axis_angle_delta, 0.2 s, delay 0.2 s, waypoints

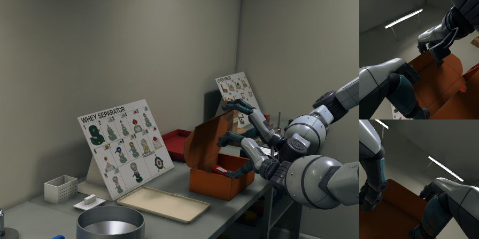R 673 55 236, 98 -8 -16, 16 -1 99, 86, tips 22 5 153, 30 112 154, 6 111 155. L 624 194 143, 85 -24 -47, -39 30 -87, 83, tips 22 -8 151, 30 -110 154, 6 -111 154. Base. Camera 165 1702 645, 38 -89 -23, -91 -40 5

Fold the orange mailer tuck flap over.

right position: -2.7 -5.1 2.9; rotation: -0.09 0.99 0.14 10.2; gripper: 8.6; thumb: 0.0 0.1 0.0; index: 0.0 0.0 0.0; middle: 0.0 0.0 0.0
left position: 0.1 2.1 2.5; rotation: 0.36 0.89 -0.28 0.4; gripper: 9.9; thumb: -0.1 1.6 -0.2; index: 0.0 0.0 0.0; middle: 0.0 0.0 0.0
base: 0.0 0.1 0.0
